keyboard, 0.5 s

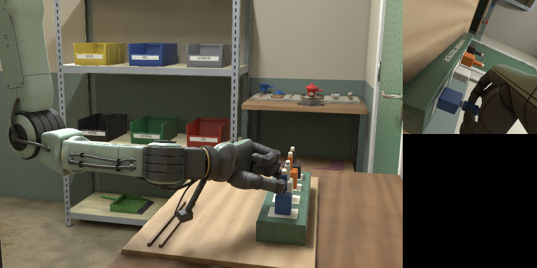R 175 281 920, 96 23 -17, 19 -10 98, 4, tips 22 39 128, 25 70 131, 8 54 76, -14 51 67. Base. Camera 1201, 0 20 98, 100 -1 0

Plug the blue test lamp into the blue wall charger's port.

> r7 x4
